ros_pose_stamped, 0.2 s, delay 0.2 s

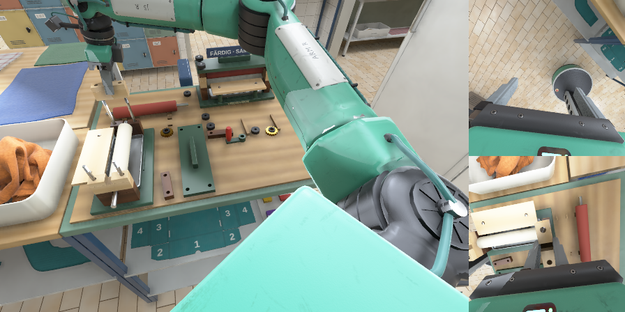R 753 -197 201, 9 15 -98, 86 -52 0, 23. L 442 455 300, 0 0 -100, 0 -100 0, 110. Base. Head -44 47. Camera 113 -53 533, 49 -47 -73, -69 -72 0
right_pose: {position: {x: 0.7525, y: -0.1972, z: 0.2006}, orientation: {x: -0.868, y: -0.489, z: -0.077, w: 0.043}}
right_gripper: {position: 0.0233}
left_pose: {position: {x: 0.4418, y: 0.4553, z: 0.2996}, orientation: {x: 1.000, y: 0.000, z: -0.001, w: 0.001}}
left_gripper: {position: 0.1100}
base: {forward: 0.0000, left: 0.0000, turn_left: 0.000}
head: {pan: -0.761, tilt: 0.823}

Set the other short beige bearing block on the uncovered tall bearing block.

right_pose: {position: {x: 0.7521, y: -0.1984, z: 0.1919}, orientation: {x: -0.868, y: -0.489, z: -0.077, w: 0.044}}
right_gripper: {position: 0.0000}
left_pose: {position: {x: 0.4419, y: 0.4553, z: 0.2996}, orientation: {x: 1.000, y: 0.000, z: -0.001, w: 0.001}}
base: {forward: 0.0001, left: 0.0001, turn_left: 0.000}
